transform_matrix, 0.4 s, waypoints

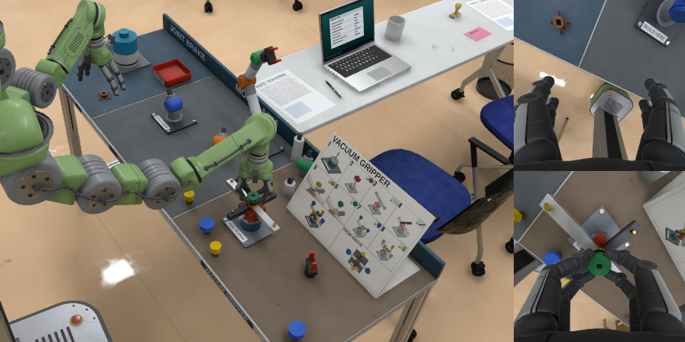R 666 -155 137, 0 0 -100, 84 -54 0, 13, tips 19 -14 146, 18 15 146, -18 14 146, -18 -15 145. L 440 476 185, 3 0 -100, 53 -85 1, 126, tips 18 74 147, 18 -74 147, -18 -74 147, -18 74 147. Base. Camera -1 -1156 1400, 40 60 -70, 87 -50 7
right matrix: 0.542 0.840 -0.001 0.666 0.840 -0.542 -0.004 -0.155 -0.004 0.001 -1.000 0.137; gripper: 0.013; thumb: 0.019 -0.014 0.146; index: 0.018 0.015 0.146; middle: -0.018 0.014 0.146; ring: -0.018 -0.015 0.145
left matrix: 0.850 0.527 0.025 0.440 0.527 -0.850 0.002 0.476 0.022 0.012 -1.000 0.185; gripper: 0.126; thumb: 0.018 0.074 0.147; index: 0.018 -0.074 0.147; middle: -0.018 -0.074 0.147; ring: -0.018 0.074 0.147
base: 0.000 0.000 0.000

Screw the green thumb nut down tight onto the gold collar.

right matrix: 0.138 0.990 0.002 0.666 0.990 -0.138 -0.005 -0.155 -0.005 0.003 -1.000 0.141; gripper: 0.018; thumb: 0.019 -0.017 0.146; index: 0.018 0.018 0.146; middle: -0.018 0.018 0.146; ring: -0.018 -0.018 0.146
left matrix: 0.850 0.527 0.026 0.440 0.527 -0.850 0.001 0.476 0.022 0.012 -1.000 0.185
